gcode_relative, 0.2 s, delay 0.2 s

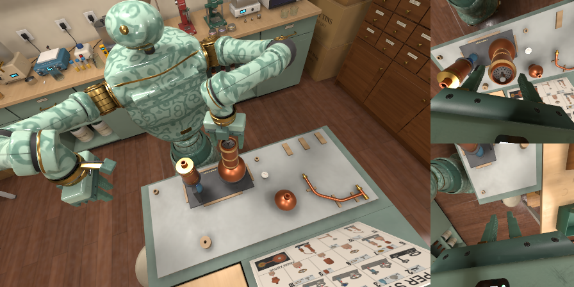R 458 -286 345, -1 -1 -100, 98 -21 0, 22. L 464 78 289, 3 0 -100, 65 76 2, 72. Base. Camera 779 -60 804, -54 16 -83, 47 88 -13

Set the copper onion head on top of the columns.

T2 G91 G1 X3.7 Y0.4 Z23.7
